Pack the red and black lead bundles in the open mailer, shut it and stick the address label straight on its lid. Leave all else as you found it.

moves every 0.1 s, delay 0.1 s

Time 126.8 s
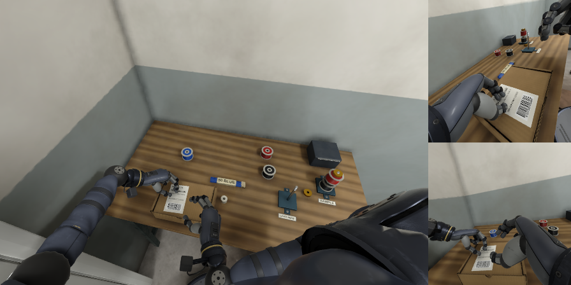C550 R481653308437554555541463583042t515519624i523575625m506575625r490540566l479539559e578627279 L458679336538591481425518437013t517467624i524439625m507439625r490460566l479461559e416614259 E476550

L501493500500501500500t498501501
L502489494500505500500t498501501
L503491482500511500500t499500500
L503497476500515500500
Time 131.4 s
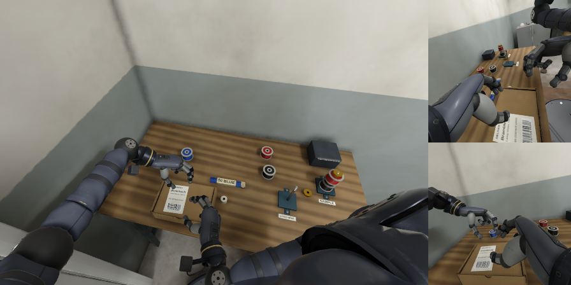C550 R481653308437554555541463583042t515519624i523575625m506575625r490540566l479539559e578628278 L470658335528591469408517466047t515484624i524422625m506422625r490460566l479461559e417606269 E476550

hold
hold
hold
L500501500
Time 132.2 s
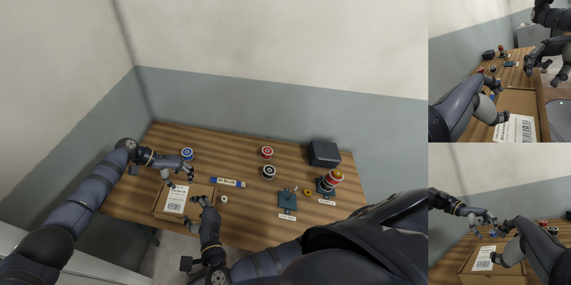C550 R481653308437554555541463583042t515519624i523575625m506575625r490540566l479539559e578628279 L470658335529591469408518466047t515484624i524422625m506422625r490460566l479461559e418606269 E476550

hold
hold
hold
hold
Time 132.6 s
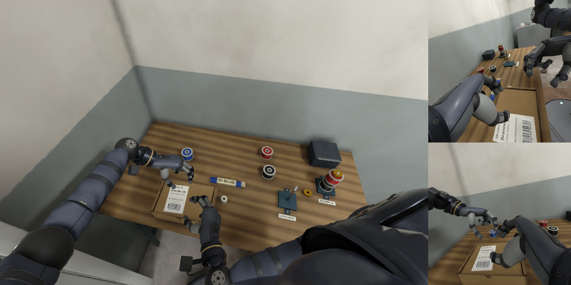C550 R481653308437554555541463583042t515519624i523575625m506575625r490540566l479539559e578628279 L470658335529591469408518466047t515484624i524422625m506422625r490460566l479461559e418606269 E476550

hold
hold
hold
hold
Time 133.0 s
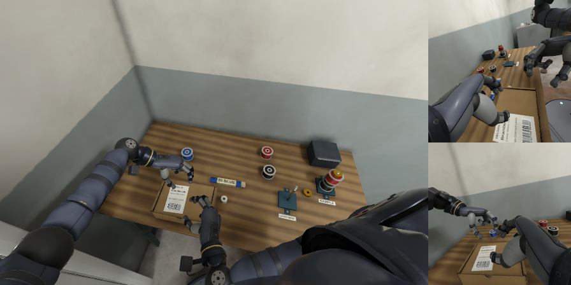C550 R481653308437554555541463583042t515519624i523575625m506575625r490540566l479539559e578628279 L470658335529591470408518466047t515484624i524422625m506422625r490460566l479461559e418606269 E476550

done
